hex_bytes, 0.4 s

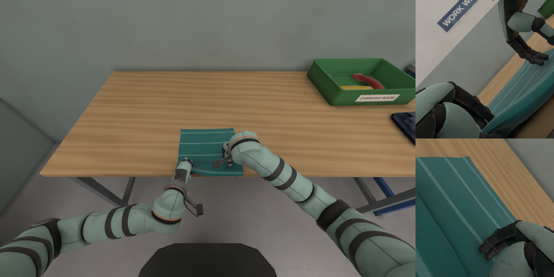R 74 519 304, 2 99 -12, -15 12 98, 40, tips 13 13 105, 18 66 105, 3 66 105. L -66 514 269, 7 84 54, -11 54 -83, 15, tips 13 -23 105, 18 -49 106, 3 -52 106. Base. Head 0 43. Camera 541, 0 78 62, 100 0 0

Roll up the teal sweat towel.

80080080080080080080180080080080080080080080080080284080A800800800FFF8017BB8028008428068008467FF800800800800800
